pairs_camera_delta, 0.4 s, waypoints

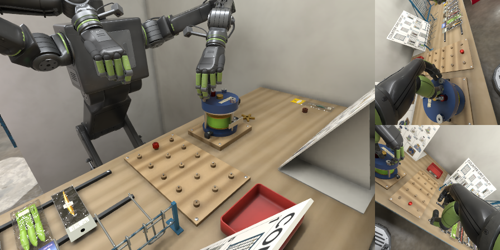R -177 -107 568, 6 87 50, 72 30 -62, 13, tips 18 27 106, 18 67 108, 6 43 74, -10 40 66, -22 39 60. L 60 -101 682, 7 87 50, 38 -48 79, 19, tips 14 -30 124, 24 -64 126, 6 -63 125, -10 -41 62, -22 -40 56. Base. Camera 408, -7 -87 -49

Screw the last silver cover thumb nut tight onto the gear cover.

R: position x=+0 y=+0 z=+0 grip=+1 thumb thumb_x=+0 thumb_y=-1 thumb_z=+0 index index_x=+0 index_y=+1 index_z=+0 middle middle_x=+0 middle_y=+0 middle_z=+0 ring ring_x=+0 ring_y=+0 ring_z=+0 little little_x=+0 little_y=+0 little_z=-1 | L: position x=-2 y=-1 z=-1 rotation rx=-2.6 ry=-28.2 rz=-16.1 grip=+1 thumb thumb_x=+0 thumb_y=+0 thumb_z=+0 index index_x=+0 index_y=+0 index_z=+0 middle middle_x=+0 middle_y=-1 middle_z=+1 ring ring_x=+0 ring_y=+0 ring_z=+3 little little_x=+0 little_y=+0 little_z=+3 | base forward=+0 left=+0 turn_left=+0.0
